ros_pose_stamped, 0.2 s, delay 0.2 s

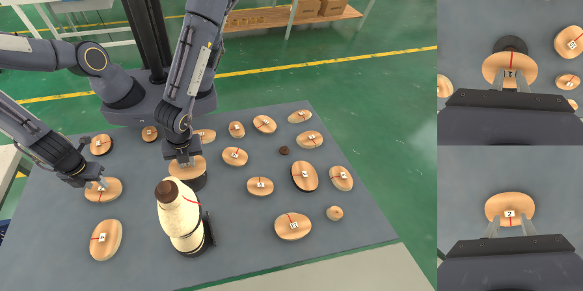R 400 -238 57, 0 0 -100, 15 99 0, 45. L 412 82 124, 0 0 -100, -1 100 0, 25. Base. Camera 761 137 691, -58 9 -81, 17 99 -2
right_pose: {position: {x: 0.4003, y: -0.2381, z: 0.0566}, orientation: {x: 0.076, y: 0.997, z: 0.001, w: 0.002}}
right_gripper: {position: 0.0449}
left_pose: {position: {x: 0.4123, y: 0.0816, z: 0.1241}, orientation: {x: -0.007, y: 1.000, z: 0.000, w: 0.000}}
left_gripper: {position: 0.0251}
base: {forward: 0.0000, left: 0.0000, turn_left: 0.000}

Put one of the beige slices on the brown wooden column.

right_pose: {position: {x: 0.4004, y: -0.2380, z: 0.0566}, orientation: {x: 0.076, y: 0.997, z: 0.001, w: 0.002}}
left_pose: {position: {x: 0.4030, y: 0.0807, z: 0.1219}, orientation: {x: -0.006, y: 1.000, z: 0.000, w: 0.000}}
left_gripper: {position: 0.0000}
base: {forward: 0.0002, left: 0.0002, turn_left: 0.000}
